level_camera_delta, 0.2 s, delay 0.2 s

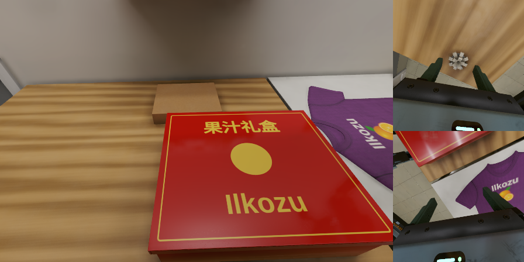R 358 159 167, 0 100 -1, 13 1 99, 110. L -567 303 115, 1 100 0, 36 0 -93, 73. Base. Head -3 43. Camera 348, 0 68 73, 100 0 0

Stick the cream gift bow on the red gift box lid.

R500500500 L500526500500499500493 B500500500
